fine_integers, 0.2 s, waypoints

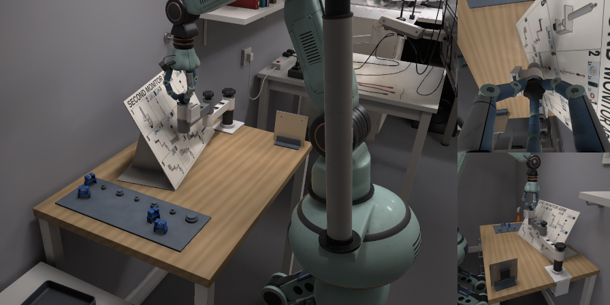R 451 -68 1027, 0 0 -100, 82 -58 0, 29, tips 0 -21 145, 19 12 146, -19 13 146. Base. Camera -214 1012 1529, 37 -79 -48, -89 -45 5
45107,-6768,102701,-27899,-14424,13,2856,0,-2145,14546,1910,1214,14612,-1888,1269,14587,0,0,0

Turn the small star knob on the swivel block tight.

45062,-6731,102710,-28023,-14175,16,2508,0,-2208,14553,1962,1263,14614,-1935,1260,14594,-50,-41,0
